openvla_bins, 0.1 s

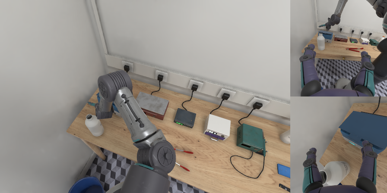R -244 32 808, -40 -19 90, 91 0 41, 83, tips 0 -50 96, 8 49 97, -8 49 97. L -309 366 444, 42 -65 63, 91 29 -31, 83, tips 0 50 96, 8 -49 97, -8 -49 97. Camera 892, 0 -58 -81

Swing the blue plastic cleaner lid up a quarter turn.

128 129 129 128 128 128 255 128 128 128 128 128 128 128 128 128 128 129 129 128 128 128 255 128 128 128 128 128 128 128 128 128
